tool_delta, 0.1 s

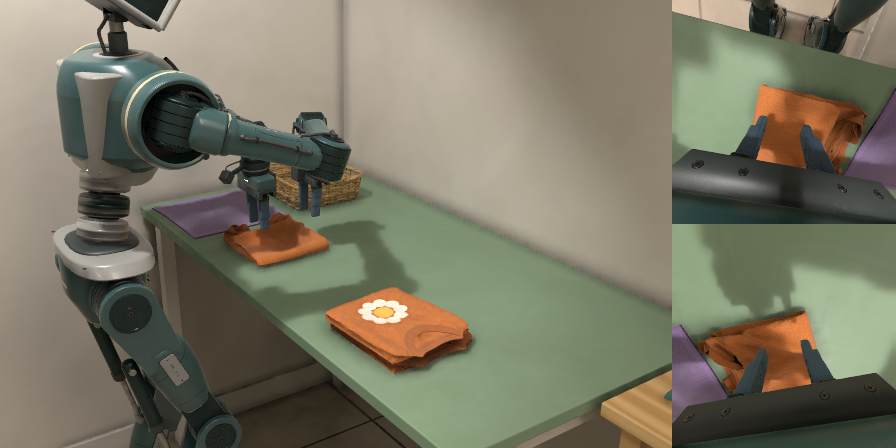R -70 677 1848, -4 100 0, 53 2 -85, 46. L -187 680 1769, 3 100 3, -53 -1 85, 47. Base. Camera 1579, 0 36 93, 100 1 0

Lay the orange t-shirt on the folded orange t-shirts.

R500513508498499499500 L501486507501500500500 B500500500
